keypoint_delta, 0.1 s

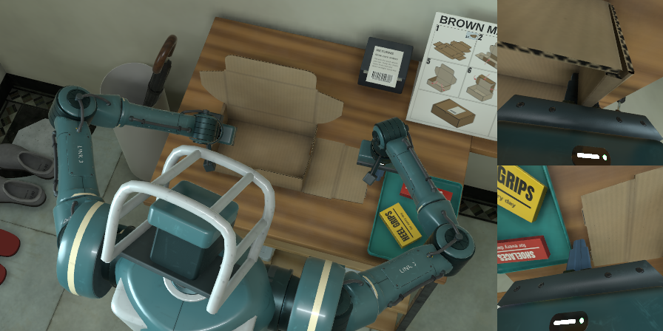R 268 1585 760, 0 100 -1, -96 0 27, 0. L -124 1593 889, 12 89 43, -96 0 27, 9. Base. Camera 1613, -3 89 45, 100 3 0

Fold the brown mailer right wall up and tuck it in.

R497518501501500498501500498 L500502500509498499492498504 B500500500
